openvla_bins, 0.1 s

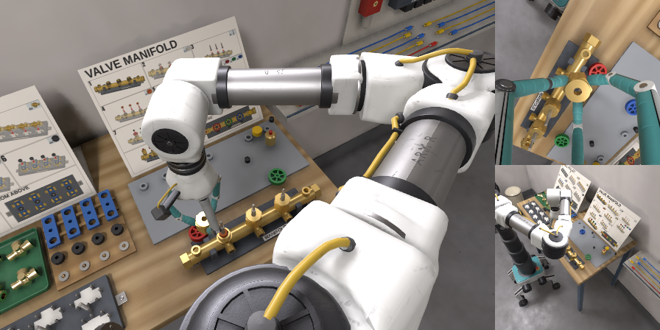R -86 113 686, 3 59 81, -53 -68 51, 30, tips 0 -21 198, 18 11 199, -19 11 199. Base. Camera 769, -3 -59 -81

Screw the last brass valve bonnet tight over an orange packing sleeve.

133 127 130 128 124 121 22 128 128 128 128 128 128 128 128 128 128 128 128
